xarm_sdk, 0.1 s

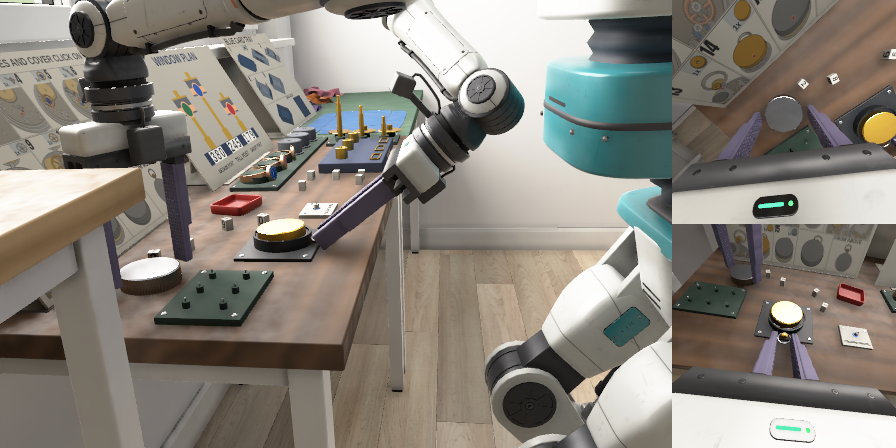R 433 61 19, 79 -5 -62, -7 -100 0, 24. L 629 171 26, 0 0 -100, -56 -83 0, 84. Base. Camera 337 804 272, 11 -95 -31, -99 -9 -6
right.set_servo_cartesian([432.5, 60.9, 18.9, 180.0, -51.9, -4.0])
right.set_gripper_position(160)
left.set_servo_cartesian([628.7, 170.8, 25.6, 179.9, 0.0, -34.1])
left.set_gripper_position(560)
base.move(0.0, 0.0, 0.0)

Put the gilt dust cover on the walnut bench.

right.set_servo_cartesian([432.5, 60.8, 19.1, 180.2, -51.9, -4.1])
right.set_gripper_position(91)
left.set_servo_cartesian([628.6, 170.8, 28.6, 179.9, 0.0, -34.1])
